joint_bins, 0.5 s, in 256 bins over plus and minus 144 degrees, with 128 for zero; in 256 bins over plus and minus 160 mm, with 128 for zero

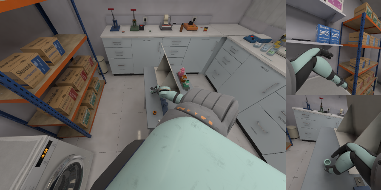R joints -22 43 3 102 17 -52 118, 335 -528 28, 53 15 -84, 29 -96 1, 19, tips 13 18 104, 13 62 105, 6 37 62. L joints -45 55 69 130 118 -45 49, 284 453 471, 65 -61 -46, -76 -51 -40, 81, tips 13 10 103, 18 -89 104, 3 -89 105. Torso joints 409. Base. Head -49 51. Camera 43 -57 656, 41 -47 -78, -75 -66 1

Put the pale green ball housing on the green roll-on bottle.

130 127 127 126 127 129 128 40 128 130 129 128 125 129 128 128 129 128 128 128 128 128 128 128 255 128 128 128 128 128 128 128 128 128 128 128 128 128 128 128
